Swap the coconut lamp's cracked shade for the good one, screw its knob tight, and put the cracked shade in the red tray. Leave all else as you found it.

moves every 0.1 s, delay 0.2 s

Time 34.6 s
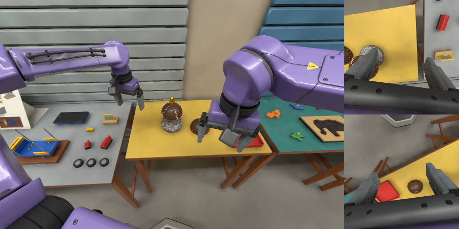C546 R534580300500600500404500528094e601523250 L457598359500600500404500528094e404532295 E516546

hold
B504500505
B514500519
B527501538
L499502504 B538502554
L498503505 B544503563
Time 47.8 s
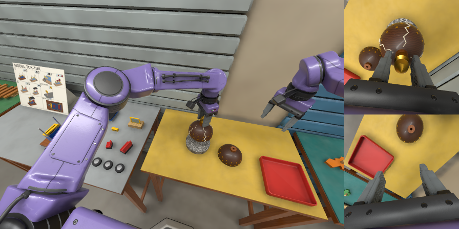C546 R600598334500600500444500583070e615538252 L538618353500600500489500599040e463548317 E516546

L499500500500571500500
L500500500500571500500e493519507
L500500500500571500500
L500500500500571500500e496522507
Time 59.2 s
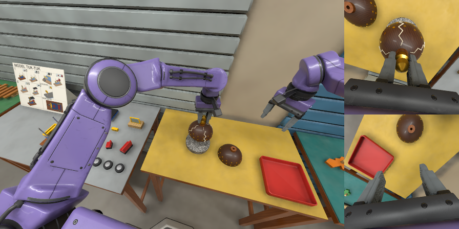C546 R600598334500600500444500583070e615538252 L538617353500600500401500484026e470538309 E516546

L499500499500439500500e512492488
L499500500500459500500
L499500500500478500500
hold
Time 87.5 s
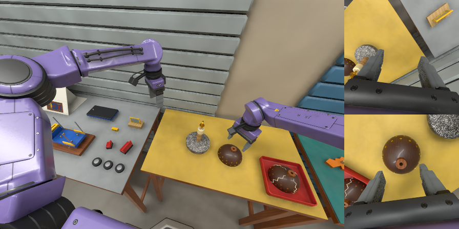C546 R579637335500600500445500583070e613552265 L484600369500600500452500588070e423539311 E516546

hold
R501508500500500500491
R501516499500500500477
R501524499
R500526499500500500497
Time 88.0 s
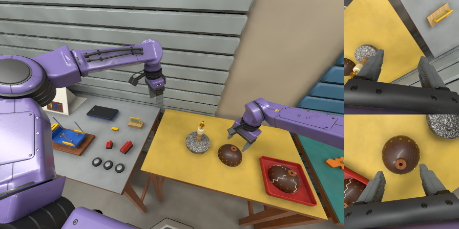C546 R579638335500600500445500583048e613553265 L484600369500600500452500588070e423539311 E516546

R500525500
R500521500
R500516499
R500512500
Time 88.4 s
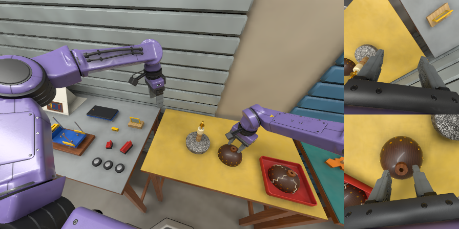C546 R579647335500600500445500583044e612557267 L484600369500600500452500588070e423539311 E516546

R500508499
hold
R500501500
R500500500500500500473
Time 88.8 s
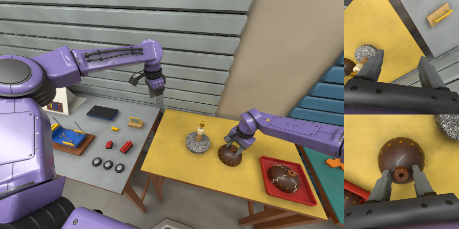C546 R579651335500600500445500583044e612558268 L484600369500600500452500588070e423539311 E516546

hold
hold
hold
hold
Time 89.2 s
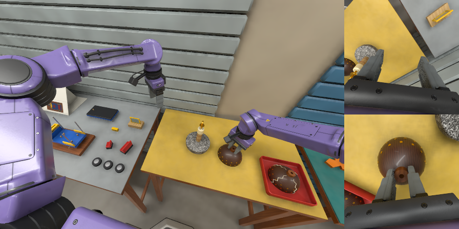C546 R579651335500600500445500583027e612559268 L484600369500600500452500588070e423539311 E516546

hold
R500488500
R500475500
R500457500
R500444499
R499435500
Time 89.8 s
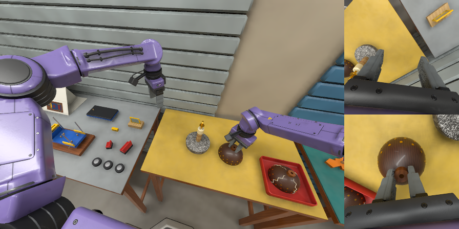C546 R579644335500600500445500583027e613555266 L484600369500600500452500588070e422539311 E516546

R499432500
R499431500
R499431500
R493433503
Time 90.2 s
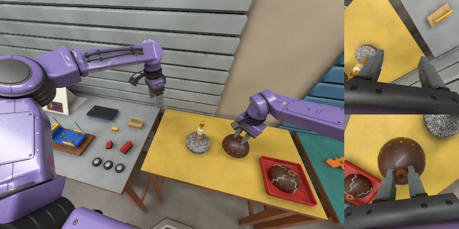C546 R579623335500600500445500583027e613546261 L484600369500600500452500588070e423539311 E516546

R483437507
R468450514
R454465520
R443481525
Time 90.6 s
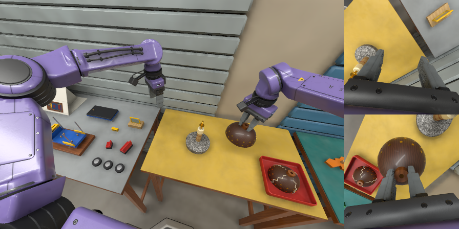C546 R576604337500600500445500583027e610539260 L484600369500600500452500588070e422539312 E516546

R439492527
R438498527
R440501525
R447505522
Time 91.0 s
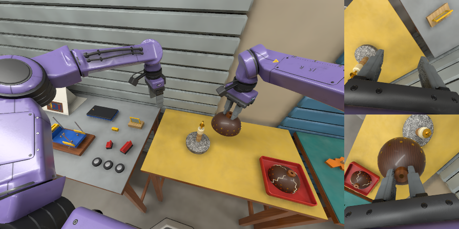C546 R555597346500600499445501583027e593537271 L484600369500600500452500588070e423539311 E516546

R456509518
R472513512
R485514507
R495511503
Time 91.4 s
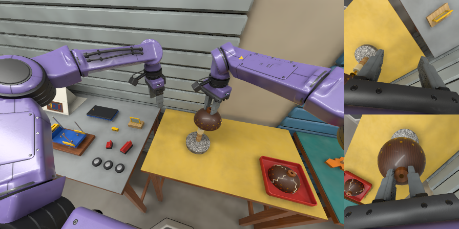C546 R540599352500600499445501583027e580540279 L484600369500600500452500588070e423539311 E516546

hold
hold
hold
hold
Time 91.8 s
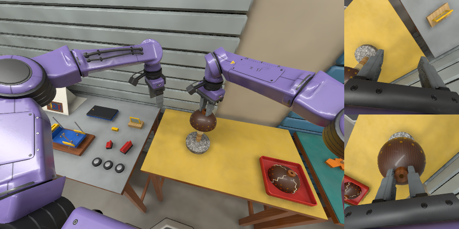C546 R538602353500600500445500583027e579542280 L484600369500600500452500588070e422539311 E516546

R501509499
R501519499
R501528499
R500529499
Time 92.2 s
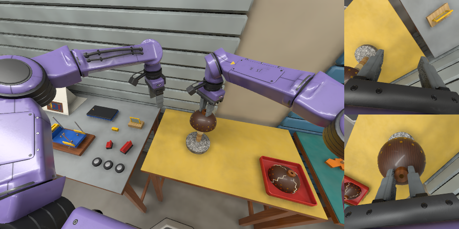C546 R538603353500600500445500583027e580542280 L484600369500600500452500588070e423539311 E516546

R500524500
R500517499
R500512499
R500509499
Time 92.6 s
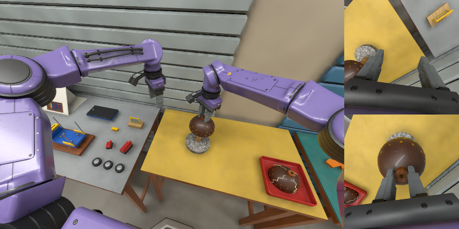C546 R538613353500600500445500583027e581546282 L484600369500600500452500588070e423539311 E516546

R500506500
hold
R500501500
hold
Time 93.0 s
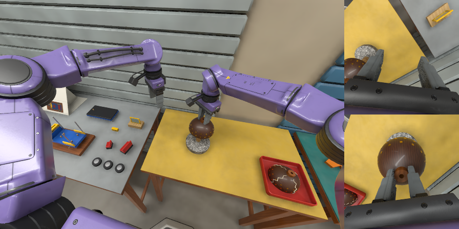C546 R538616353500600500445500583027e582547282 L484600369500600500452500588070e423539311 E516546

hold
R500507500
R500514500
R500517500
R500514500500500500519
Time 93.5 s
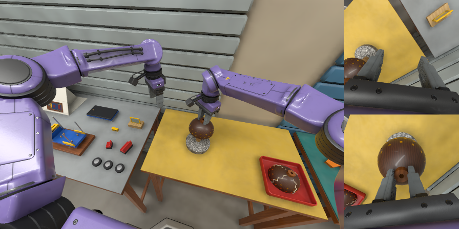C546 R538618353500600500445500583027e582548283 L484600369500600500452500588070e423539312 E516546

R501509499
R501504499
hold
R500500500
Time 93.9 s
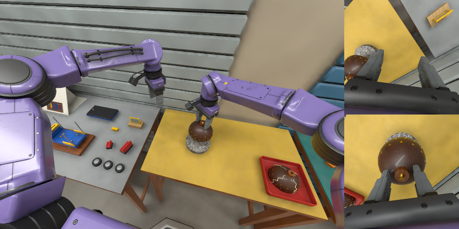C546 R538622353500600500445500583046e582550283 L484600369500600500452500588070e423539311 E516546

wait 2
R500487500e497491497
R502473499500500500505
R510457497
R521451493500499500505
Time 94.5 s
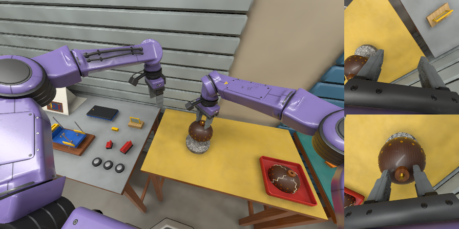C546 R538618353500600500445500583050e582548282 L484600369500600500452500588070e423539311 E516546

R539460488
R554474484500500500504
R565486481
R569491480500500500503
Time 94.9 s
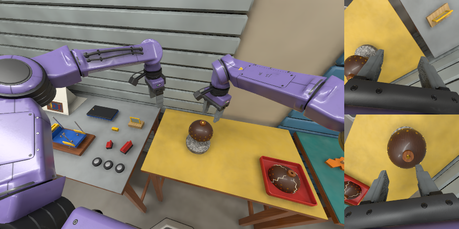C546 R549605350500600500444500583059e589541276 L484600369500600500452500588070e423539311 E516546

R570492479
R570493479499500499504
R570493478
R568494479
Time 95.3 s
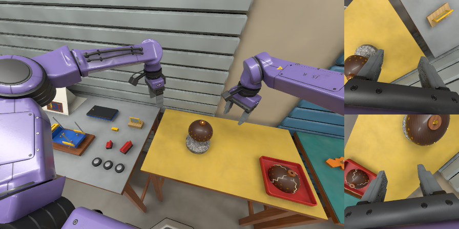C546 R572601343500600501444499583066e604538265 L484600369500600500452500588070e422539311 E516546

R562494482
R554496484499500500504
R541496488
R529498491
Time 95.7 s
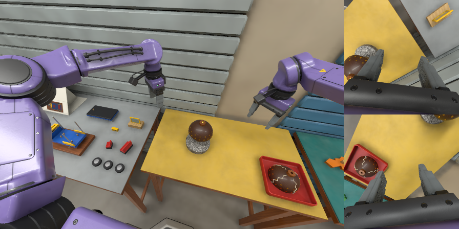C546 R593599337500600500444499583070e613539255 L484600369500600500452500588070e422539312 E516546

R516498495
hold
hold
hold
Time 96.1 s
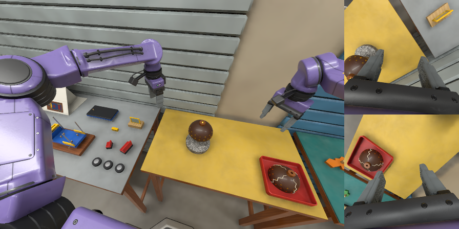C546 R600599334500600500444500583070e615539252 L484600369500600500452500588070e422539311 E516546

hold
E500508
E500531
E500561
E500582
E500582
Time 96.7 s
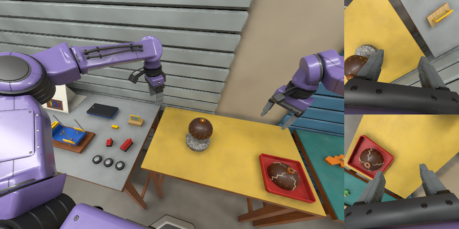C550 R600597335500600500444500583070e615538253 L484599370500600500452500588070e423538312 E516549

E500559
hold
hold
hold
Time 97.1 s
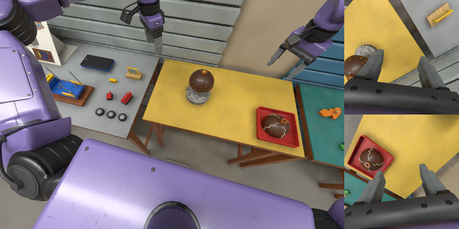C567 R600593340500600500444500583070e615533258 L484594374500600500452500588070e422533317 E516566

hold
hold
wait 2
B497500501
B489500504
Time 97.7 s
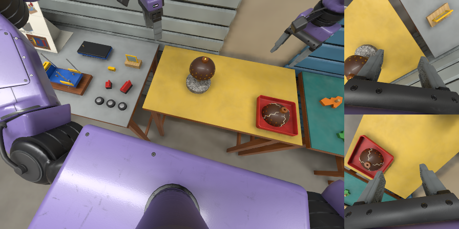C569 R600592341500600500444500583070e615532259 L484593375500600500452500588070e422532318 E516569

B480500507
B470500510
B462500513
B454499516
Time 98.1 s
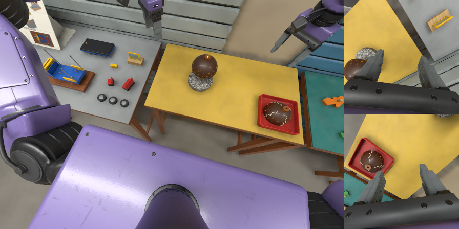C569 R600592341500600499444500583070e615532258 L483594375500600499452501588070e422532317 E516569

B447499519
B441499521
R499499499 L499499498 B436499523
L499499498 B432499526
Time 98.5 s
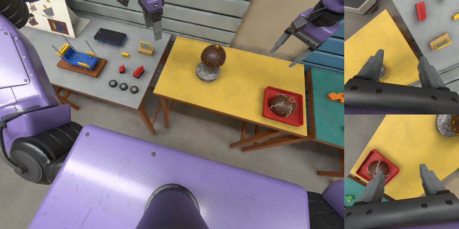C569 R600592341500600500444500583070e615532258 L483594375500600500452500588070e422532317 E516569

B429498527
B428498528
B428498528
B429498526
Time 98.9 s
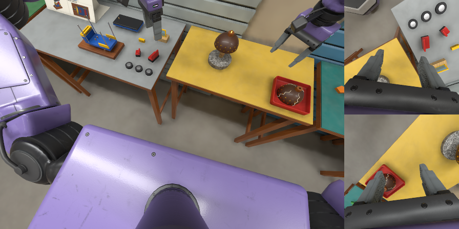C569 R600592341500600500444500583070e617532261 L483594375500600500452500588070e425532322 E516569

B431499526
B435499524
B440499523
B446499522
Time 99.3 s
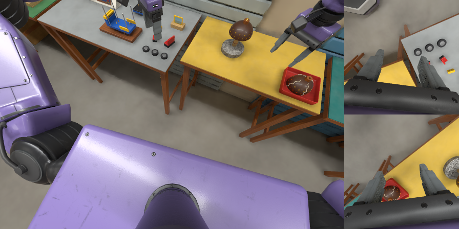C569 R600592341500600500444500583070e615532259 L483593375500600500452500588070e423532318 E516569

B453499518
R501501501 B460499515
R501501501500500500500 B469500511
B478500508
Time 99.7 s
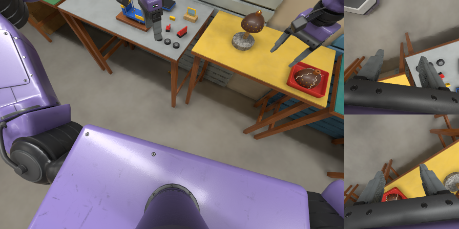C569 R600592341500600500444500583070e616532259 L483593375500600500452500588070e423532318 E516569

L502501502 B487500505
hold
hold
R501501502
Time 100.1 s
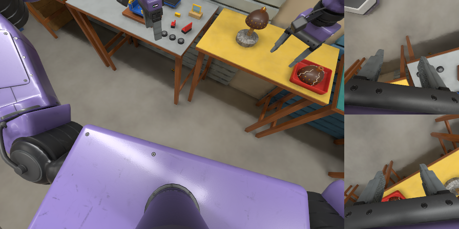C569 R600592341500600500444500583070e616532259 L484593375500600500452500588070e423532318 E516569

hold
hold
hold
hold
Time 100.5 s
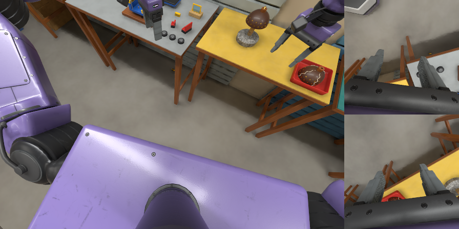C569 R600592341500600500444500583070e615532259 L483594375500600500452500588070e422532318 E516569

hold
hold
E512496
E538486
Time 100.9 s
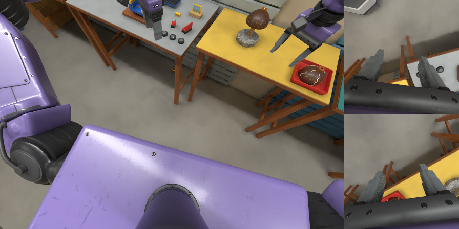C569 R600592341500600500444500583070e615532258 L483594375500600500452500588070e422532317 E516569

E572474
E605461
E630451
E644446
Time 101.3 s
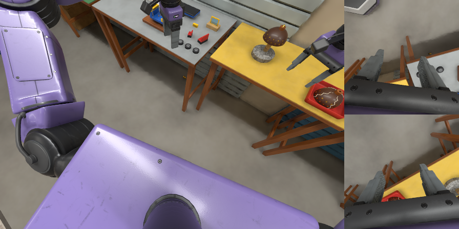C564 R622593313500600500465500594070e617534230 L516595374500600500474500596070e444533332 E529564

E644446
E631451
E605461
E569474
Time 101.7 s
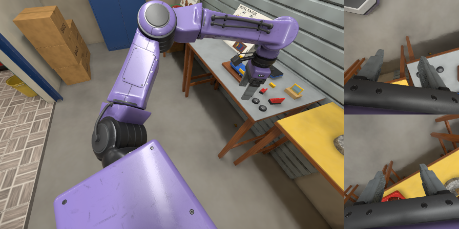C551 R645597229500600500524500597070e594537162 L592599338500600500532500595070e509537344 E564551

hold
hold
hold
hold
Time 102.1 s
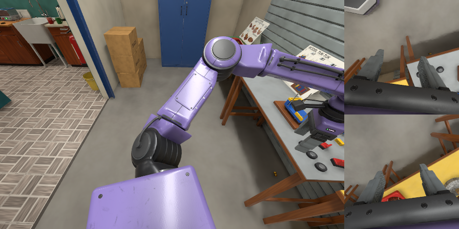C546 R641599194500600500546500589070e576539141 L614600313500600500554500584070e535539339 E577546

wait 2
R497503504500509500500 L489501503
R493507509500518500500 L478501507
R488513515500531500500 L461502512
R485517520500541500500 L449503516
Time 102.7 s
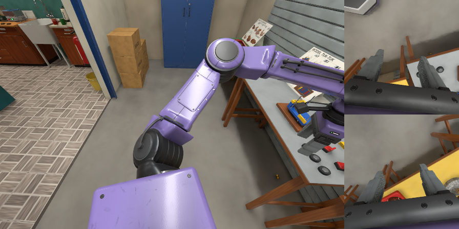C546 R640599194500600500551500586070e575539141 L613601313500600500554500584070e533539340 E577546

R483520522500547500500 L441504518e448508534
R482520524500550500500 L437505519e444515534
R482521524500551500500 L436505519e442522532
R482521524500552500500 L436505519e441528528
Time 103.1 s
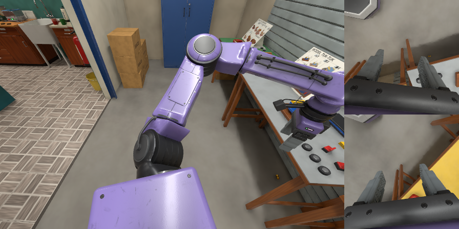C546 R635605200500600500584500555070e577541142 L597602318501600500554500584070e517541351 E577546

R482521524500552499500 L436504519e442537525
R482521524501552499500 L436505518e444555524
R482521524501552499500 L437505517e448571520
R482521524501551500500 L440505517
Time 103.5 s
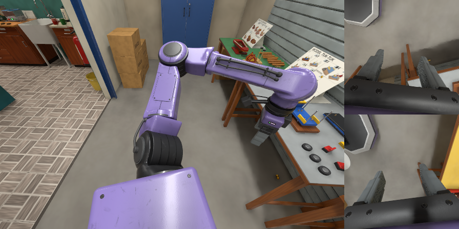C546 R629612208500600499600500498070e579542144 L576603324501600500554500584070e496553361 E577546

R482522523500551500500 L447505517
R483521522500549500500 L456504515e468555497
R485519520500544500500 L467503511e474535495
R488515517501538500500 L476502508e481521495
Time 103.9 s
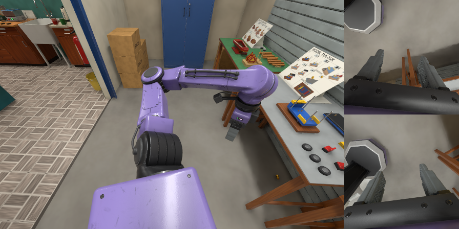C546 R624619216500600500582500442070e581544148 L556605330501600499554500584070e482578363 E577546

R490512513501529500500 L486501505
R493508509501520500500
R496505505500511500500 L498500501
R498502502500505500500
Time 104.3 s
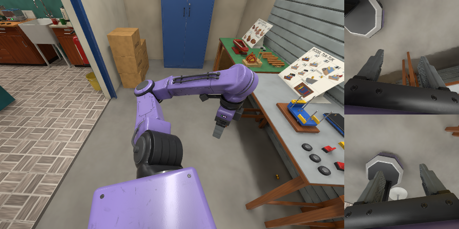C546 R619624222500600500551500414070e583545150 L549605332501600499554500584070e477583362 E577546

hold
R500500500
hold
hold
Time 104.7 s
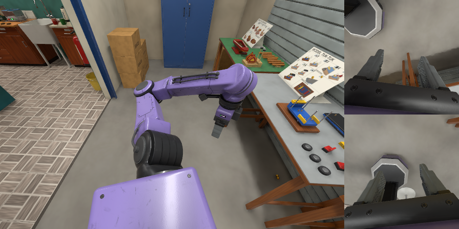C546 R619625223500600500544500410070e583546151 L548605333500600500554500584070e477583362 E577546

E494500
E478498
E452496
E422493
E393490
